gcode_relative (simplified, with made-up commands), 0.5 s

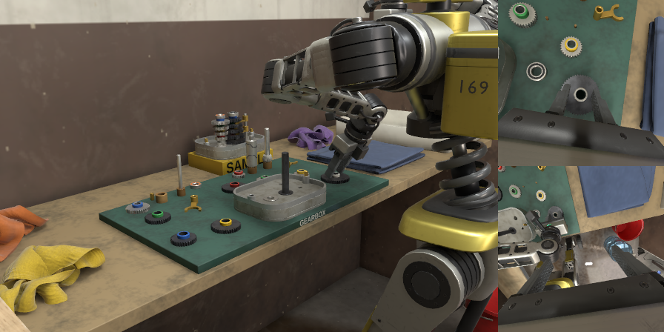R 280 -270 1138, 0 0 -100, 0 -100 0, 110. L 372 -165 844, 50 0 -87, 0 -100 0, 40. Base. Camera -356 856 1228, 69 -66 -28, -70 -72 -3

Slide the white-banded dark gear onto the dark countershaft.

T2 G91 G1 X0.0 Y-0.6 Z-0.5 A0.0 B0.0 C0.0 S0.1
